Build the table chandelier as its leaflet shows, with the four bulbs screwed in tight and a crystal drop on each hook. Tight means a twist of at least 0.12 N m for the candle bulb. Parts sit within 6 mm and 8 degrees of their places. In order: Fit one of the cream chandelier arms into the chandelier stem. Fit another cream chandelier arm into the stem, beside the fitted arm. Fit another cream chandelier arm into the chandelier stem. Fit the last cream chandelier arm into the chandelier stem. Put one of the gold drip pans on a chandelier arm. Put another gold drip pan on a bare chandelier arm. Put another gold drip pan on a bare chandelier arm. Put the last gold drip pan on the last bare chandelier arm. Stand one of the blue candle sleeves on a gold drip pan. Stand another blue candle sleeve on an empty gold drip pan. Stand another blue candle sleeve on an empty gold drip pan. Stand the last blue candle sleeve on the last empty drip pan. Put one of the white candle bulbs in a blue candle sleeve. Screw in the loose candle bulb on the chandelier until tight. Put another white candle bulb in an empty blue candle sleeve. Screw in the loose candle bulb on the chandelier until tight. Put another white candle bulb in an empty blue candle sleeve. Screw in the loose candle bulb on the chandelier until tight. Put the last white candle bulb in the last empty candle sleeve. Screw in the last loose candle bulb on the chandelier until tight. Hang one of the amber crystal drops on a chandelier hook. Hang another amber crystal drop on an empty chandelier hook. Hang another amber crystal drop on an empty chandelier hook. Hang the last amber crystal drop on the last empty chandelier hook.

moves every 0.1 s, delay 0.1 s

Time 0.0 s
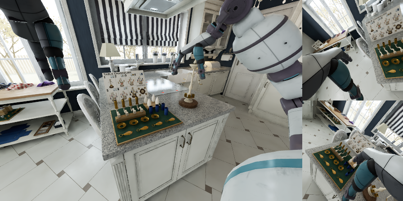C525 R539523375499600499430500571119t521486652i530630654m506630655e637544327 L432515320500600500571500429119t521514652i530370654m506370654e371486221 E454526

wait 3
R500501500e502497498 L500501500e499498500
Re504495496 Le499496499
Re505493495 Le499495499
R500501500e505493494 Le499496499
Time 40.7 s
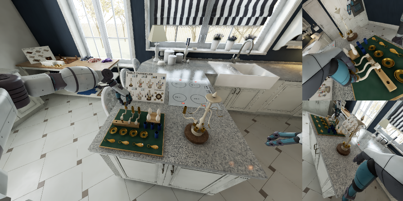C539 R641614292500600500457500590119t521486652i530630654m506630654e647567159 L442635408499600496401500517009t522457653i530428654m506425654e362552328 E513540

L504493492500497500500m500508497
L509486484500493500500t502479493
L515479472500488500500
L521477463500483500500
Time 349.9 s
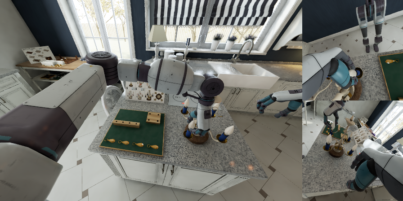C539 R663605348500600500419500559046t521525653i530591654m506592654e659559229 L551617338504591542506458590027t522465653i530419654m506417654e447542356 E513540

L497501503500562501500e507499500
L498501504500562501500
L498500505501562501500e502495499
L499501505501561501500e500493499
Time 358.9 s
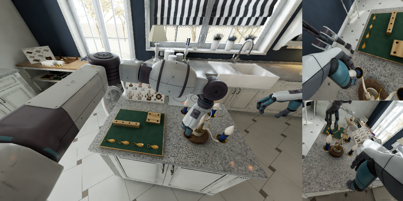C539 R663605348500600500419500559046t521525653i530591654m506592654e659559229 L551617339538591520578458545026t521464653i530419654m506417655e447541356 E513540

L500500504501543501500t502476492m500510496
L501500502502520501500
hold
L500500499501500500500
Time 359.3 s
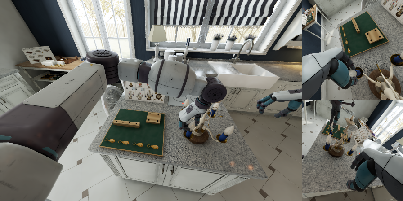C539 R663605349500600500419500559046t521525653i530591654m506592654e659559229 L551618339542591501591458503026t521464653i530419654m506417654e447540356 E513540

Lt502481494i499513496m501509497
Lt501484496i499511497m501508498
Lt501489497i500508498m500505498
Lt500497500i500502500m500501500
Lt500499500i500499500m500499500
Lt500500499
Lt500500499i500499500m500499500
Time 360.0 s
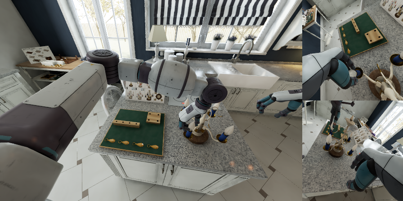C539 R663605349500600500419500559046t521525653i530591654m506592654e658559229 L551618339542591501591458503030t522467652i530417655m506415655e447540356 E513540

Lt500501500m500499500
Lt500503500i500496500m500496500
Lt500507500i500493499m500493499
Li500493500m500496500
Li500497500m500499500
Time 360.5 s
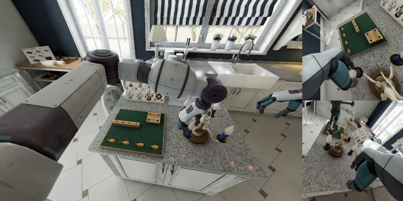C539 R663605349500600500419500559046t521525653i530591654m506592654e659559229 L551618339542591501591458503043t521473653i530410654m506409654e447540356 E513540

L500500500500493500500
L500500498500472500500t500500501
L500500496500452500500e504506500
L501500495500442500500e503505500
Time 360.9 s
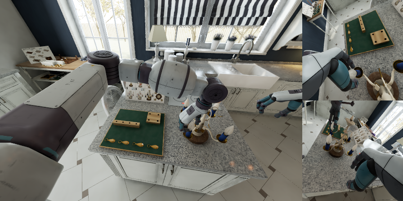C539 R663605349500600500419500559046t521525653i530591654m506592654e659559229 L551618339538591520580458542043t521473653i530410654m506410655e448542356 E513540

L502499496500439500500e502503500
L502500496499438500500e499504500
L503500497499438500500e497503501
L503500498499438500500
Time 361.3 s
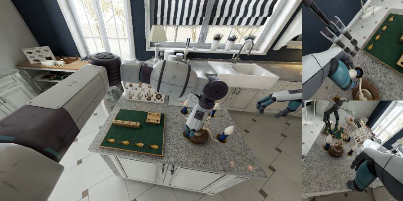C539 R663605349500600500419500559046t521525653i530591654m506592654e658559229 L551618338514591540529457586042t521473653i530410654m506410655e448542356 E513540

L504500499500438500500e493499501
L504500500500439500500e491495500
L505499501500441499500e490492500
L504500501500442499500e489492500
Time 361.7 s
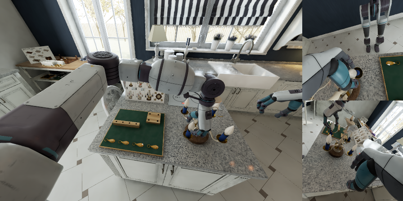C539 R663605348500600500419500559046t521525653i530591654m506592654e658559229 L551617338474590534447457573042t521473653i530410654m506410655e446541356 E513540

L504500502500443499500e489490500
L503500503500444499500e489489499
L503500504500446499500
L502500504500446499500e490487499
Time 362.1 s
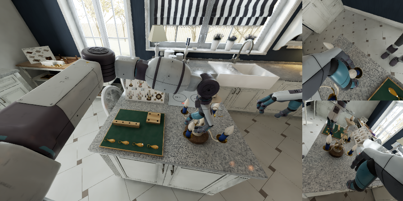C539 R663605349500600500419500559046t521525653i530591654m506592654e658559229 L552618338458590510413457523042t521473653i530410654m506410655e443537356 E513540

L501500504500446499500e492486499
L500500504501446500500e494486499
L500500504501446500500e496488499
L499501504501446500500e498489499
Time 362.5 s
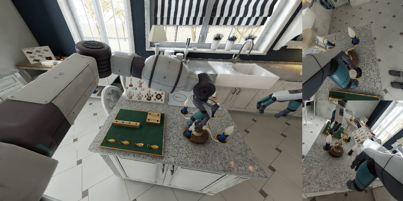C539 R663605348500600500419500559046t521525653i530591654m506592654e659559229 L552618338463590479421457456042t521473653i530410654m506410655e440531355 E513540

L498499505501447500500e498494499
L497499504501447500500e497511501
L497500503501446500500
L496502502500444501500
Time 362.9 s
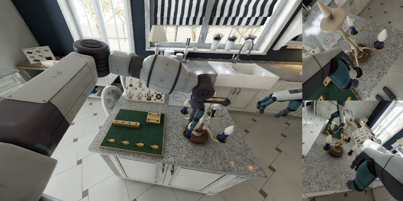C539 R663605348500600500419500559046t521525653i530591654m506592654e659559229 L553618338492590458481457412042t521473653i530410654m506410655e439534355 E513540

L496500502500443501500e508499500
L496500501500442501500e510499500
L496500500500442502500e512501500
L496500499500442502500e513503500
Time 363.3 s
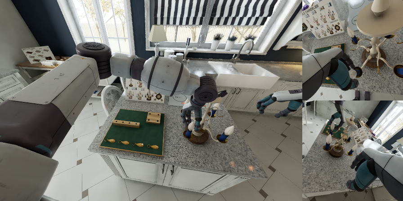C539 R663605348500600500419500559046t521525653i530591654m506592654e658559229 L552617339525590465551457426042t521473653i530410654m506410655e441534356 E513540

L496500498500448502500e512503500
L498501498500469501500
L499500500500489501500
hold
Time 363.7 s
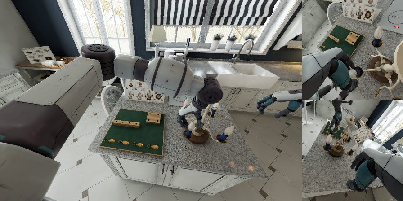C539 R663605348500600500419500559046t521525653i530591654m506592654e658559229 L552617339536590477576457451042t521473653i530410654m506410655e444535355 E513540

L500500500
hold
hold
Lt500497500i500502500m500503500
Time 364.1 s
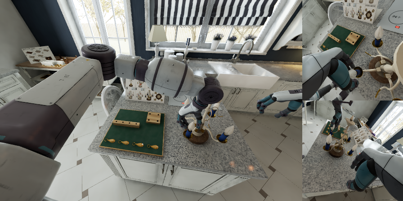C539 R663605348500600500419500559046t521525653i530591654m506592654e659559229 L552618339536590476576457450042t521473653i530410654m506410655e444535355 E513540

Lt500494500i500505500m500506500
Li500508500
Lt500495500i500504500m500505500
Lt500495500i500504500m500500499
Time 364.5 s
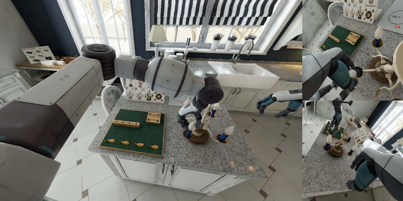C539 R663605348500600500419500559046t521525653i530591654m506592654e659559229 L552618339536590476575457450030t522467654i530417655m506416655e445535355 E513540

Lt500499500i500501500m500501500
Lt501492498i499506499m500504499
Lt501486496i499509497m500506498
L501500500500507500500
L502500501500527500500t501486496i500510497m501507498
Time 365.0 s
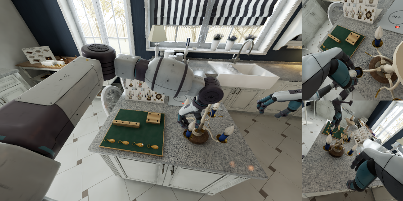C539 R663605348500600500419500559046t521525653i530591654m506592654e658559229 L552618339535590475574457448027t522465653i530418654m505417654e444535355 E513540

L504499501500547500500i500510498e492496499
L504500501500557499500i500511498e490495499
L504499500500559499500t500484496i500512497m500507498e490496500
L504500499500558499500t500482495i499513497m500508498e490500501
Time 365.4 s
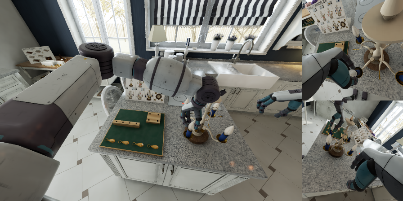C539 R663605349500600500419500559046t521525653i530591654m506592654e659559229 L553618339509591459521458412027t523465653i530418654m506417654e442534355 E513540

L504500498500557499500t500480494i499514496e491502500
L504499497500556498500i499513496e492503500
L503500496499555499500e493505500
L501500495499555499500t499481494m501508497e495507501
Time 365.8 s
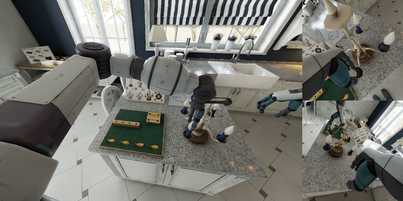C539 R663605348500600500419500559046t521525653i530591654m506592654e659559229 L553618338473591467445458428026t523464653i530419654m505418655e440534356 E513540

L501499496499554499500e497507500
L500500495498553499500e499509501
L500500495498553499500e501510501
L499501495499553499500e503511501
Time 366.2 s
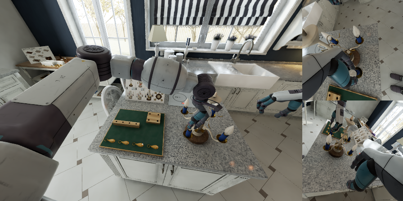C539 R663605348500600500419500559046t521525653i530591654m506592654e658559229 L552618337459591490412458477026t523465653i530419654m505418654e440537356 E513540

L498500496499554500500t499484495i500510497m501507498e505511500
L498500497499554500500e507512500
L498500497499555500500t498487497i499508498m501506498
L497500497499555500500t498486497
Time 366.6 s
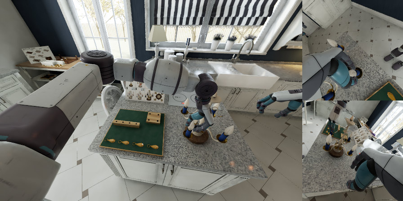C539 R663605349500600500419500559046t521525653i530591654m506592654e658559229 L551618337464591521421458544026t522465653i531420654m506418654e442542356 E513540

L496500498500556500500t498484496i499509498e511508500
L496500499500557501500t499481495i499511497m501507498e511504500
L496500500500558501500t500480494i499512496m501508497e512503500
L496501501500558501500e510504500
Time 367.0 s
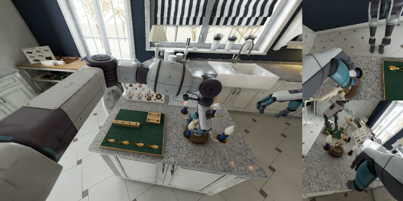C539 R663605348500600500419500559046t521525653i530591654m506592654e659559229 L551618338490591541476458587026t522464653i530419654m506417655e445545356 E513540

L496501502500558501500e509501500
L497500503500556501500e508499499
L498500503500550501500
L498500503501544501500
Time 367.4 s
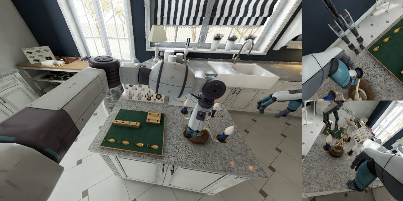C539 R663605349500600500419500559046t521525653i530591654m506592654e659559229 L551618339524591535549458576025t524464653i530419654m506417654e447545356 E513540

L498501502501541501500t497482494e504495500
L499501503501540501500
L500500504501540501500
L500500503501540501500t493483495i500513497m501509497e500494500
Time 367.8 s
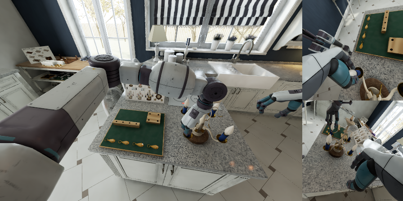C539 R663605349500600500419500559046t521525653i530591654m506592654e659559229 L551618339538591519579458544023t527462652i529420654m506417654e447544356 E513540

L501500503501540500500
L502500503501536500500t489484495
L502500501501522500500i500507498m501510497
hold
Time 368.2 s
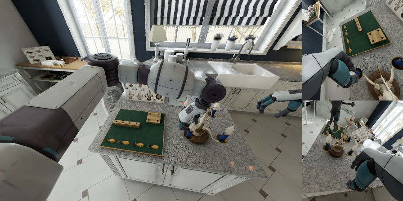C539 R663605348500600500419500559046t521525653i530591654m506592654e659559229 L551618340542591501591458504016t527459652i530429652m506417655e446543355 E513540

Lt497486496i500503499m500509497
Lt496487496
hold
Lt495492498i500499500m501507498
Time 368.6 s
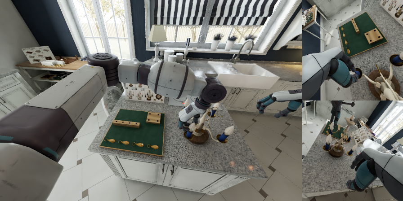C539 R663605348500600500419500559046t521525653i530591654m506592654e659559229 L551618340542591501591458503015t528458652i530428652m505417655e446543356 E513540

Lt494504500i500491502m501500499
Lt494515502i500483503m500494500
Lt493517501i500482502m500493499
Lt493516501m500493500
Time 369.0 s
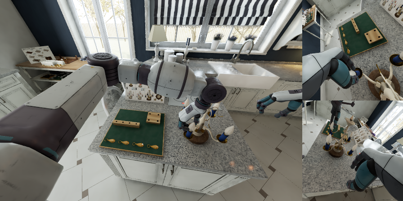C539 R663605348500600500419500559046t521525653i530591654m506592654e659559229 L551618339542591501591458503037t523469653i530413655m506412654e446543356 E513540

Lt498507500
Lt500502500i500499500m500499500
Lt501499500
hold
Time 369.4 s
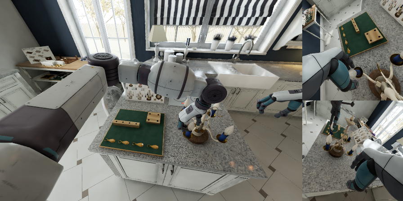C539 R663605348500600500419500559046t521525653i530591654m506592654e659559229 L551618339542591501591458503047t521476653i530408655m506408654e446543356 E513540

hold
L500492500
L500483500e500488500
L500477500e499483499
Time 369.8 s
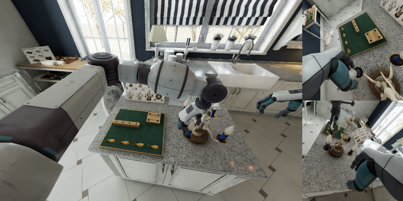C539 R663605348500600500419500559046t521525653i530591654m506592654e658559229 L551615339542591501591458503047t521476653i530409655m506408654e446541356 E513540

L500476500
L496479501500499500500
L491483502500497501500
L483490504499495502500
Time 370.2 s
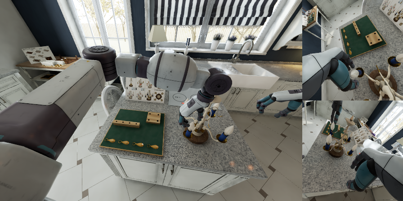C539 R663606349500600500419500559046t521525653i530591654m506592654e658559230 L550607340542591502591458504047t521476653i530409655m506408654e444536356 E513540

L478496505499493503500
L475501506499491503500
L474502505499490503500e481498500
L474502506499488503500e480498499
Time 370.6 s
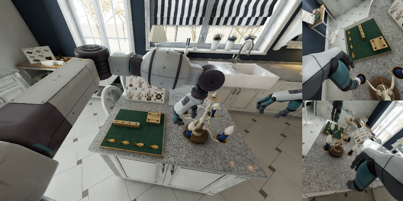C539 R663605348500600500419500559046t521525653i530591654m506592654e659559229 L539606342538592506591462517047t521476653i530409655m506408654e437535356 E513540

L475503505499488503500e481499499
L475503506499488504500
L476504505499488504500
L484502504499492503500
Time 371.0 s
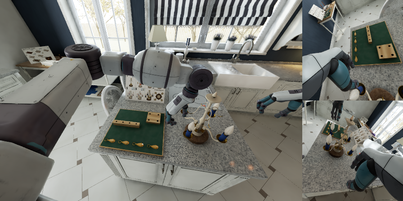C539 R663605348500600500419500559046t521525653i530591654m506592654e659559229 L529607345532594512588466533047t521476653i530409655m506408654e429535355 E513540

hold
hold
hold
hold
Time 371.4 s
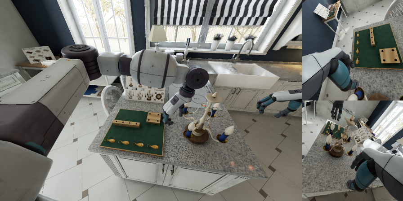C539 R663605348500600500419500559046t521525653i530591654m506592654e658559229 L528607345531594511588467534047t521476653i530409655m506408654e428535355 E513540

hold
hold
Lt500504501i499494501m500505498
Lt500515502i497482502m500520485
Lt500526501i494474501m502535461
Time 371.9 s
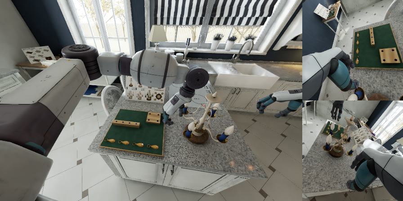C539 R663605348500600500419500559046t521525653i530591654m506592654e659559229 L528607345531594511588467534049t521478654i530405655m506412653e428535355 E513540

Lt501529499i493470497m502529450
Lt500524497m502515458
Li497489497m501503482
Lm501502492
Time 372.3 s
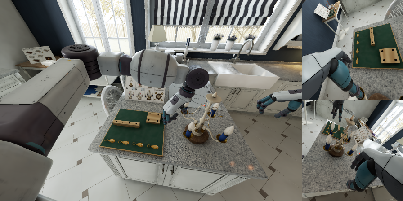C539 R663605348500600500419500559046t521525653i530591654m506592654e659559229 L528607345531594511588467534083t521512653i522371653m508446597e428535355 E513540

Lm500500496
L498501500t500495501i500502501
L490506499500498500500t500491501i500505501
L479512499499496501500t500489501i500508502
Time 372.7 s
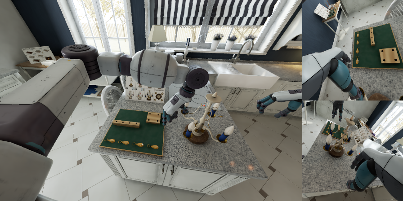C539 R663605348500600500419500559046t521525653i530591654m506592654e658559229 L527608345531594511588467534081t521510653i522372653m508446593e427536355 E513540

L465519499499493502500t500489500i500509501e471508496
L455523500499490503500t500489500i500510501e463509494
L447528499498487504500t500489500i500510500e457512491
L444531499497485505500t500490499i500510500e454516489
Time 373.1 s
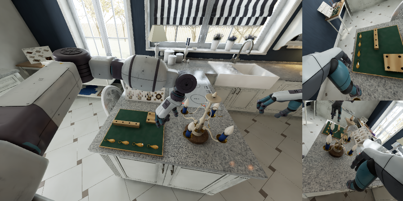C539 R663605349500600500419500559046t521525653i530591654m506592654e658559229 L513615345527595514584470544061t522496653i522384655m508446593e413540353 E513540

L442532499496482505500t500490494i499511499e452516486
L441531499496481505500t502489487i500511494e452516484
L441531500495479506500t502490483i501511488e452516482
L441531500494479506500i503509484e454516479
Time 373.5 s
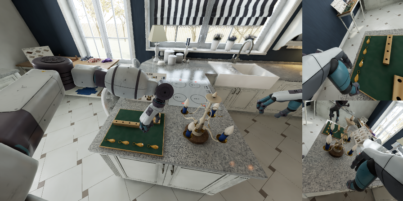C539 R663605348500600500419500559046t521525653i530591654m506592654e658559229 L489628345517597515572477565038t523481644i522399651m508446593e393546347 E513540

L441531500494479505500t501494492i503508486e454515476
L441531499494479505500t500495497i501506495e454513473
L441533499494479504500t500493497i499501503m500500498e456514472
L441531500494480504500t500502499i500499499m501500500e458512470
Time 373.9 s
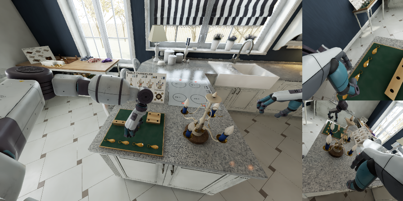C539 R663605349500600500419500559046t521525653i530591654m506592654e659559229 L464642346507599510550488586026t524473634i524409637m508445593e374552337 E513540

L441532500494482503500t500501500i500501497e460511470
L442531500495483502500t500499501m500500501e464509470
L446530500496486502500i500503499e469508472
L453526500497489501500t501497499i501505499m500500499e476506476
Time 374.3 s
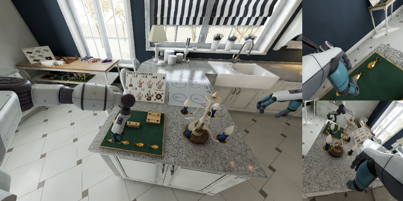C539 R663605348500600500419500559046t521525653i530591654m506592654e659559229 L440654346501600503527497596025t524473633i525410635m509446593e359556325 E513540

L464521500498492501500t501492498i502510497m500500496
L474518499498495501500t500501500i500501500m500501500
L486510500t500502501m500500501
Li499495502
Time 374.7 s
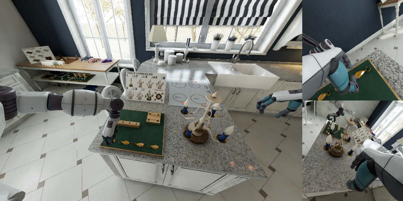C539 R663605348500600500419500559046t521525653i530591654m506592654e659559229 L427663346500600499517500598018t524469633i526416634m509446591e353558320 E513540

hold
hold
hold
L501507501500499500500
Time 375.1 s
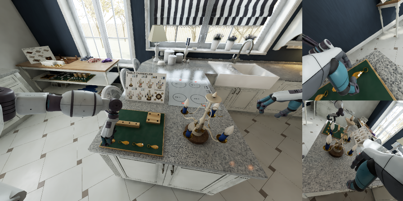C539 R663605348500600500419500559046t521525653i530591654m506592654e658559229 L426663346500600500518500598022t524471634i525412635m509446593e353558320 E513540

L501515501
L501520501
L501517501
L501513500
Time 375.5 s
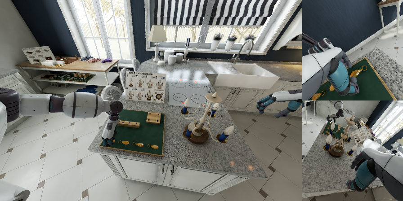C539 R663605348500600500419500559046t521525653i530591654m506592654e659559229 L426669347500600499517501599022t524471634i525412635m509446593e355561321 E513540

L500509499
hold
L499503500
hold
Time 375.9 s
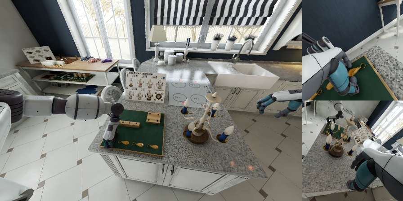C539 R663605349500600500419500559046t521525653i530591654m506592654e658559230 L426672347500600499517501599022t524472633i525413635m509446593e356562322 E513540

hold
L500501501t500498500i500501501
L499500501t500494500i501505501
Lt500491500i501508501
Lt500489500i501510501
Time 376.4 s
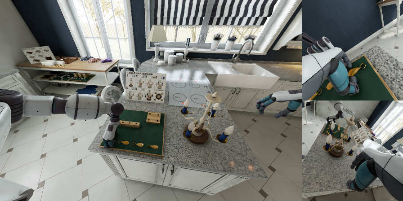C539 R663605348500600500419500559046t521525653i530591654m506592654e658559229 L426671347500600499517501599015t524467633i526417635m509446593e355562321 E513540

hold
Lt500505499i500500499
Lt500504498i500502498m500500498
Lt500502498i500503498m500501496
